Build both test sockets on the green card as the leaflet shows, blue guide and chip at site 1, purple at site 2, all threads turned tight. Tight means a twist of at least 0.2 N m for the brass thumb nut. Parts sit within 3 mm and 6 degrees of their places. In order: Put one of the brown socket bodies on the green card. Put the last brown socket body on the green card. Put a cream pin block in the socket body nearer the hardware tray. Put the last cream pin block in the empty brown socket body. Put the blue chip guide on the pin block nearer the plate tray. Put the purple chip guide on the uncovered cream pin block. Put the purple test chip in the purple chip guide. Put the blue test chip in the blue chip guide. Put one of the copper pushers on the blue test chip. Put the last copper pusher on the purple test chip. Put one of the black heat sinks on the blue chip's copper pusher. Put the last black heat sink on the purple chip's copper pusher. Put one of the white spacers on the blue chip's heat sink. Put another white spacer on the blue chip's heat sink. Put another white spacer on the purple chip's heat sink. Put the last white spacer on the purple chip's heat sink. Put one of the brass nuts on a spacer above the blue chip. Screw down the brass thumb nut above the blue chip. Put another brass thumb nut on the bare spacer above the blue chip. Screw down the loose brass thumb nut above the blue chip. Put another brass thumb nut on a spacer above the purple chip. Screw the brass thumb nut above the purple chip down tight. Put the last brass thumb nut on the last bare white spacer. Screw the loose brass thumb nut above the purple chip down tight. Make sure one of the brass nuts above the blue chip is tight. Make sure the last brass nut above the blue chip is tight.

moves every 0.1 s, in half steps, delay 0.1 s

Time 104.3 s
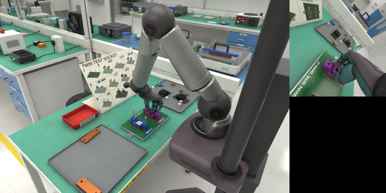C532 R512657467507600496559499581026t515527624i521569625m504568626r488563622l472564609e511530403

R504470501t500491500i500508500m500508500r500510500l500511500
R502446501t500491500i500508500r500510500l500512500
R502414501i500503500r500509500
R503398503500496500500t500497500
R509400529500490500500
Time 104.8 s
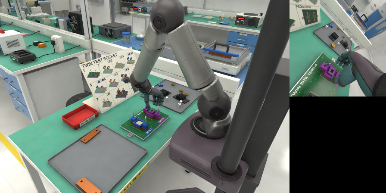C532 R512647467507600496559499581043t515518624i521577625m504576626r488575622l472578609e518525401

R515420558500484500500
R523454591500478500500
R525484609500476500500
R528504620500474500500
R529516623500476500500
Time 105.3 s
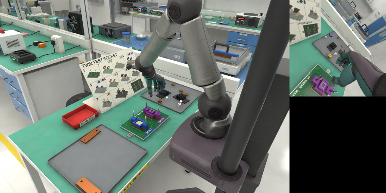C532 R515636484508600496546499589044t515517624i521576625m504576626r488576622l472578609e528520406

R529524623499476502500
R529530621501474503500
R528534620502474501500
R528536620502474501500
R528536620502476501500
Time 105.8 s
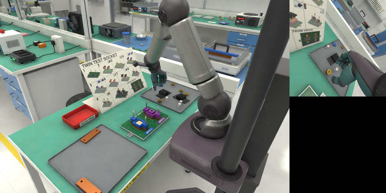C532 R520641506509600497532500595044t515517624i521576625m504576626r488576622l472578609e524524419

R528538620501476503500
R528538620501474503500
R526538618500474500500
R526538618500474500500
R526536618502476501500
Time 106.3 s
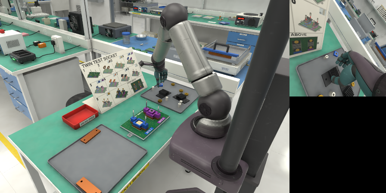C532 R526648531509600498514500599044t515517624i521576625m504576626r488576622l472578609e528533440

R526536613501476503500
R523532604501478503500e581556590
R518526587501482503500e573550575
R515520567501486503500
R509512541
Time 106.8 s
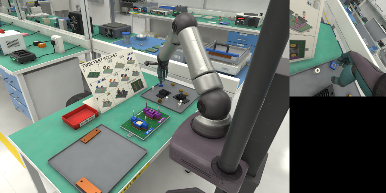C532 R530655553509600500499500600044t515517624i521576625m504576626r488576622l472578609e543543459

hold
hold
hold
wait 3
R499498496
hold
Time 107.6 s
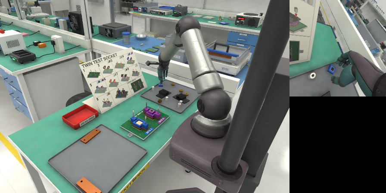C532 R531656557508600500496500600044t515517624i521576625m504576626r488576622l472578609e547547464

hold
hold
R499518497
R499536497501498498500
R499544497
R501536498
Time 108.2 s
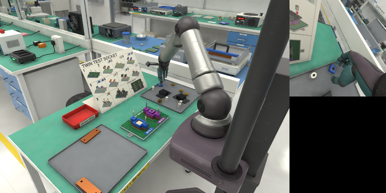C532 R531659556508600500496500600044t515517624i521576625m504576626r488576622l472578609e546548464

R501520492
R502510484
R503502473
R502502465
R501502466
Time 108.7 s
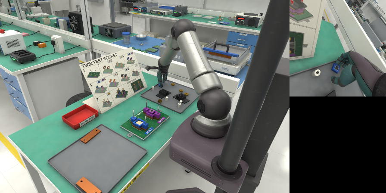C532 R531664555509600501495500600044t515517624i521576625m504576626r488576622l472578609e542550465

R502500471
R502492482
R501484492
R502478507
R500476519
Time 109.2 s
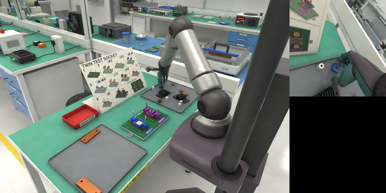C532 R531663550509600501495500600044t515517624i521576625m504576626r488576622l472578609e540547462

R500480519
hold
hold
hold
hold
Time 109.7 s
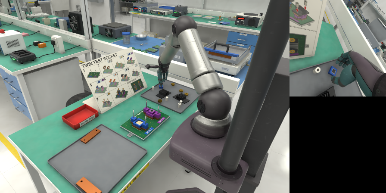C532 R531660553509600501495500600044t515517624i521576625m504576626r488576622l472578609e543547462

R501512498500498500500
R501526496500496500500
R503532497
R503528497
R501516496
R501508496
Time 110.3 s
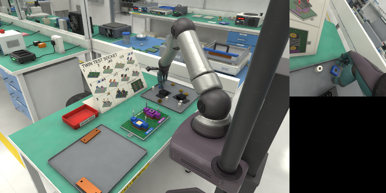C532 R531664553509600501494500600044t515517624i521576625m504576626r488576622l472578609e542549464

hold
R501500498
hold
hold
Rt500512500i500489500m500489500r500489500l500494500
Rt501509499i500496500m500497499r500494500
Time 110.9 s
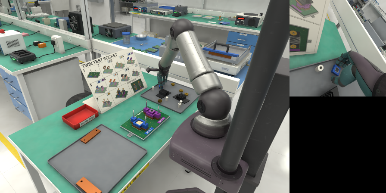C532 R531665552509600501494500600043t515518624i521575625m504576626r488576622l472578609e541550464

Rt500504500i500497500m500496500
Rt500504500i500495500m500495500r500496500l500494500
Rt500502500i500495500m500496500
Rt500504500i500495500m500495500
Rt501511497i500496499m500498499r500496500l500496500
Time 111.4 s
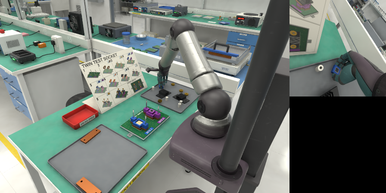C532 R531665553509600501494500600027t515526625i521567626m504567626r488566622l472568609e541550464

Rt502522493i499490497m500495498
Rt502524491i499489496m500495497
Rt501519494
Ri500487497m500492498r500498500l500498500
Ri500486496
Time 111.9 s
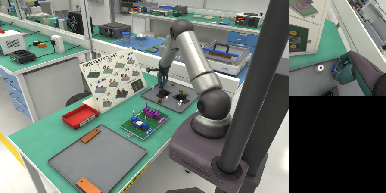C532 R531665553509600501494500600024t515529623i521568625m504568625r488563622l472564609e541550464

hold
Rt501516495i499487496
R501494498t501515496i499489497
R501478498t501514496m501493497
R501456496i500490498m501494498
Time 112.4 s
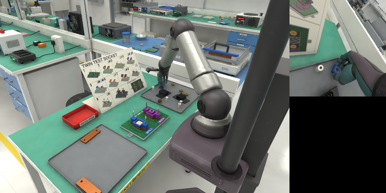C532 R531665553509600501494500600024t515528624i520567625m504567626r488561622l472563609e541550464

R498428489500504500500t501514497
R493412476500508500500i500491498
R483416447500514500500t501513497
R472432418500518500500t501512497i500492498m500495498e460436422
R466450392500522500500t500511497i500493498
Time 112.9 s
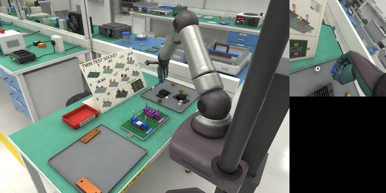C532 R530651548509600500498500600024t515528624i521567626m504567626r488561622l472563609e543541458

R463458383500522500500t500510497
R462462380500522500500t500509498i500494499m500496499
R462464380500522500500
R462464380498522499500t501512497i500494498
R462464380498522499500t501511497
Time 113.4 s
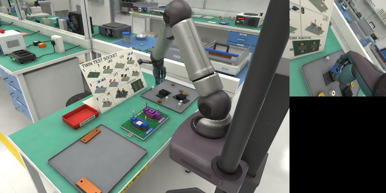C532 R522643524508600500514499599025t515527624i521567626m504567626r488561622l472563609e531530438

R462464380498522499500
R462466380500522500500e500466409
R462470380500522500500t501513497i499493498m500495498
R462474378498522499500t501514496i499492498
R460480378498522499500
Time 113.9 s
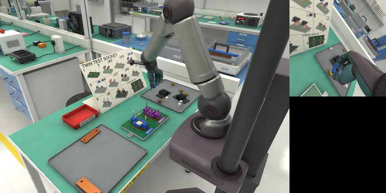C532 R513636500508600498529499596024t515528624i521567625m504567625r488561622l472563609e528522417

R460488378498522499500m500495498
R460494378498522499500t502515496i500491498
R461498376498522499500m500494498
R461498376498522499500
R459500375498522499500
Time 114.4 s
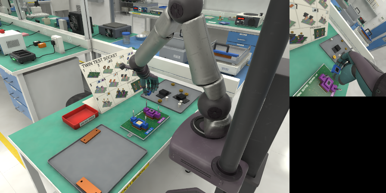C532 R505634475508600497544500590024t515528624i521567625m504567625r488561622l472563609e530518404

R459500377498522499500
R460504378498522499500
R465524390498522499500t501514497
R471548407498520499500
R482576438498514499500
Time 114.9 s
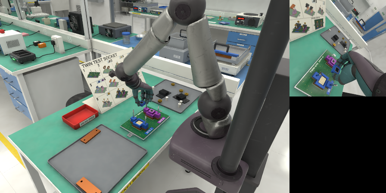C532 R497636451507600495557500582024t515528624i521567625m504567625r488561622l472563609e530518396

R490588467500508500500
R498584489t500512497i499493499m500495499
R501566498t500511497m500496499
R502540501
R504520501t500509497i500494498
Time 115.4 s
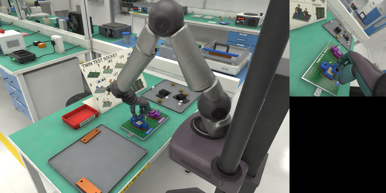C532 R495651445507600495561499579024t515528624i521567626m504567626r488561622l472563609e516526394

Rt500508498
Rt500507499i500495499m501497499
R502498501t501510498i500494499m501496499
Rt501512497
Ri500494498
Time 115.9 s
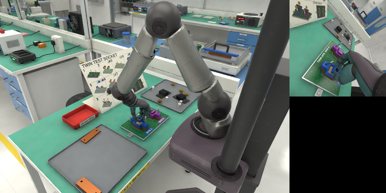C532 R495653445507600495561500579025t515527625i521567626m504567626r488561622l472563609e514527394

Rt501510497
R504498501t501508498
Rt501509498
Rt501511497
R504500501t501513497i500493498
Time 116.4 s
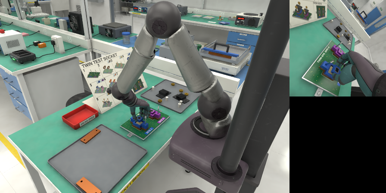C532 R495653445507600495561500579025t515527624i521567625m505567626r488561622l472563609e514527395

Rm500495498
hold
hold
R504500501
R503504503499500497500
R503508503e492506512
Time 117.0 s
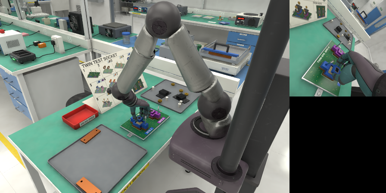C532 R495653445507600495561500579024t515527624i521567625m504567626r488561622l472563609e514527395

R501510503
R501512503
R502512501
R502512501
R503512499
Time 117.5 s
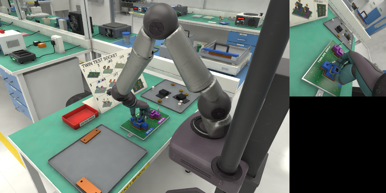C532 R495655445508599494561499579024t515527624i521567625m504567626r488561622l472563609e512529396

hold
hold
R504502501
hold
hold
R502498501
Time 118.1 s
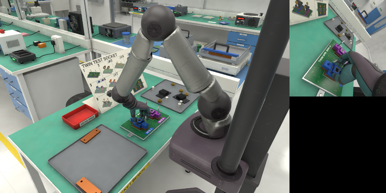C532 R495657445508599494561499579024t515527624i521566625m504567625r488561622l472563609e511530396

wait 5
Rt501509498i500496499m500497499
Rt500502500i500499500m500499500
R504496499t500498500i500501500m500502500r500502500l500502500
R504492499t500496500i500503500m500504500r500504500l500504500
R504476499t500494500i500506500m500506500r500508500l500508500
R502454501i500506500m500504500r500510500l500510500
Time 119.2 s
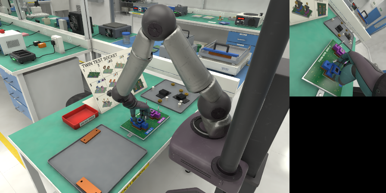C532 R495656445508599494561499579032t515523624i521570625m504571626r488565622l472567609e512529396

R502430501t500497500i500502500r500508500
R502414501
R502412501i500499500
R502420501
R502446501
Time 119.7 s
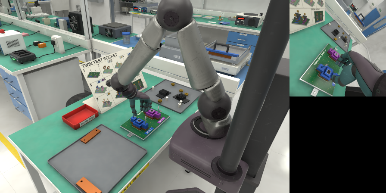C532 R495642445508600494561499579037t515520624i521572625m504573626r488573622l472575609e522522395

hold
Rt500501500
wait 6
Rt500499500i499502501m500499499
Rt500492501i498510502m500491495r500495498l501499500
Rt500480501i497522501m501475477r501478485l503486496
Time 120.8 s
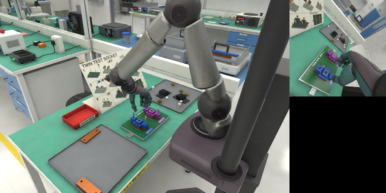C532 R495637445508599494561499579037t515521624i521573625m504573625r488573622l472575609e527519395

Rt500474500i495526499m501474462r502467464l507468480
Rt500475498i498519498m499482460r502474455l506467462
Ri498513497m501494473r502489464l506482458
Ri497506498m501499491r501499483l502496474
Rt500497499m501500495l500500490
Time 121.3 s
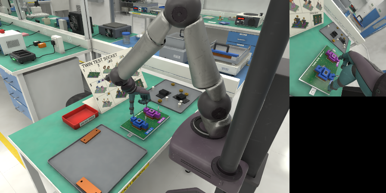C532 R495637445508599494561499579067t515491624i517602625m505543580r490539574l479539573e527519395

Rr500500498l500500498
Rr500500498l500500498
R498494489t500515501i500489502r500501496l500500497
R489486466498500499500t500516501
R473486438497500497500t500511501i500488501
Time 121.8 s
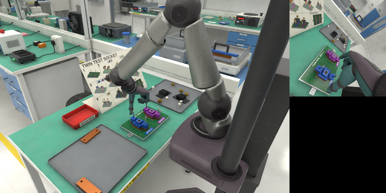C532 R495636445509599494561499579061t515496624i515599625m506543575r490540567l479539561e527519394

R459494411496500494500t500509501i500488501m500500498r500500498l500500498
R450508395496500494500t500500499i500497500m500500499r499500500l500500499
R446518388494498494500t500508499i500495500
R445526385494498494500t501516498i501487500m500500498r500501498l500501498
R445534385494498494500t500502500i500498500m500500501r501500500l500500501
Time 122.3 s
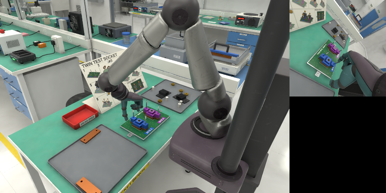C532 R487636428512599492561499579045t515506624i515589626m506543574r490540566l479539559e524521390

R446540388494500494500t500493500i500505498r500500501l500500501
R446544388494500494500t498489500
R448544388493500495500
R448546388493498495500
R448546390493498495500
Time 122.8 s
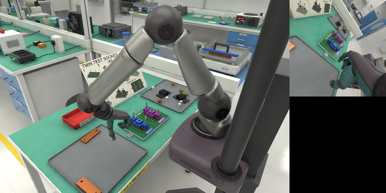C532 R474645402517598488561499580047t514505624i515589624m506543574r490540566l478539560e511531381

R448546390494498494500e442560467
R446546388494500494500
R448544388494500494500
R449544391493500495500
R452542396493498495500
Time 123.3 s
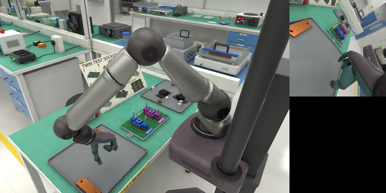C532 R464654382521597485560499580047t514504623i515589624m506543574r490540566l478539560e501542375

R458538409495498496500
R465530426495498496500
R478520450
R488510473498500499500
hold
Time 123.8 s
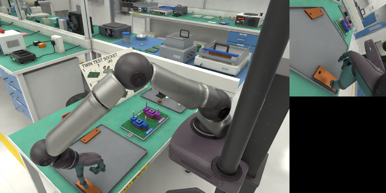C532 R455661364525595482559500581047t514504623i515589624m506543574r490540566l478539560e494555368

hold
hold
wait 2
R497508503
R494516504
R494520504
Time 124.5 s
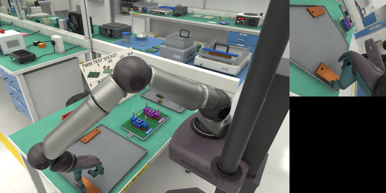C532 R454662362525595482559500581047t514504623i515589624m506543574r490540566l478539560e493556367

R499518504
R506510508
R514506515
R523506525
R528506533
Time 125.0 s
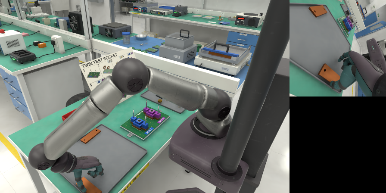C532 R454665364525595481559500581048t512503623i515589624m506543574r490540566l478539560e492558368

R530502536
R529502538t502502500
R528504535
R523502530
R516490516t503503499
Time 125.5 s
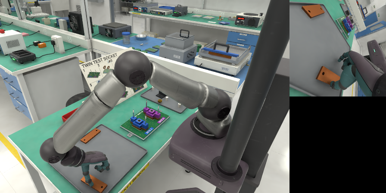C532 R459665371524595481559501581048t511503623i515589624m506543574r490540566l478539560e494553371

R506480502t504503499
R494478481
R485482465
R486490467t501499501
Rt500498501
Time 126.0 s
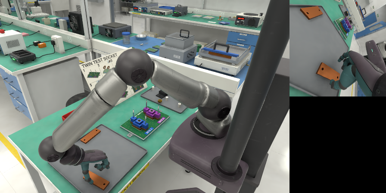C532 R458662368525595482559500581045t515506622i515589624m506543574r490540566l478539560e495552370

hold
hold
R503498499
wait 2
R501504498500496500500t500502498i500496495
R497510497500492500500t501508492i501488484
R495516496500488500500t501512484
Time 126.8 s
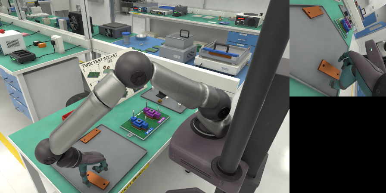C532 R458662367525595482559500581046t515505623i515588623m506543574r490540566l478539560e494554369

R495520496500486500500t501512494i500496500m500500499r500500499l501500499
R497520497499484502500t499499497i500501498m500500499r500500499l501500500
R497522497499486502500t499500498i500500498
R499520497499490502500t500507496i502490493m500500498r500500498l500500498
R501522498500494500500t500500497i500500497m500500501r500500501l500500501
